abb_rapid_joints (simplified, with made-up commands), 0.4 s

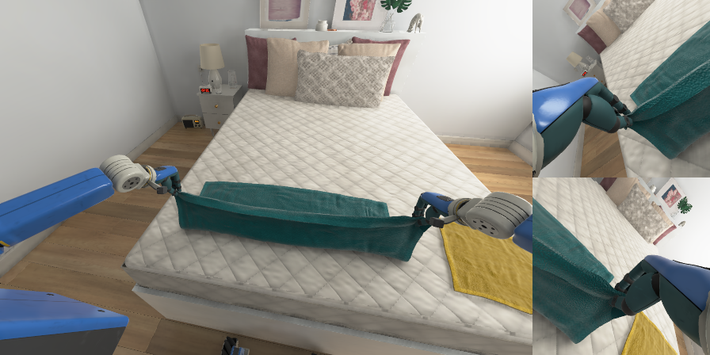R joints 24 86 -37 110 52 -42 47, 569 -394 172, 12 0 -99, 99 0 12, 0, tips 16 31 124, 21 45 124, 5 44 124. L joints 15 79 -23 108 54 -47 36, 572 402 172, 12 0 -99, -99 1 -12, 0, tips 16 -36 125, 21 -51 126, 2 -50 124. Torso joints 487. Base. Head 9 41. Camera 136 13 665, 74 11 -66, 15 -99 0
T_ROB_R: MoveAbsJ [24.3,85.9,-37.5,109.9,51.6,-41.9,46.6], v10, fine, tool0;
T_ROB_R: g_MoveTo 0.0;
T_ROB_R: Set_thumb [16.0,30.5,123.6];
T_ROB_R: Set_index [21.2,45.4,124.0];
T_ROB_R: Set_middle [4.6,44.1,123.9];
T_ROB_L: MoveAbsJ [15.3,78.9,-22.9,107.6,53.9,-47.2,36.1], v10, fine, tool0;
T_ROB_L: g_MoveTo 0.0;
T_ROB_L: Set_thumb [15.5,-35.9,124.8];
T_ROB_L: Set_index [21.5,-51.1,125.9];
T_ROB_L: Set_middle [1.7,-49.9,124.1];
Set_torso [486.7];
Set_base [0.0,0.0,0.0];
Set_head [8.6,41.4];

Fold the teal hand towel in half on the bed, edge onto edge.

T_ROB_R: MoveAbsJ [27.7,74.1,-39.2,97.6,43.4,-37.8,43.9], v200, fine, tool0;
T_ROB_R: Set_thumb [20.0,67.2,106.6];
T_ROB_R: Set_index [17.2,22.6,110.6];
T_ROB_R: Set_middle [5.2,34.2,117.5];
T_ROB_L: MoveAbsJ [23.6,66.5,-27.8,92.6,46.8,-41.9,30.7], v200, fine, tool0;
T_ROB_L: Set_thumb [20.7,-76.0,103.4];
T_ROB_L: Set_index [18.0,-22.8,110.4];
T_ROB_L: Set_middle [4.4,-40.1,118.6];
Set_base [0.1,-0.1,0.0];
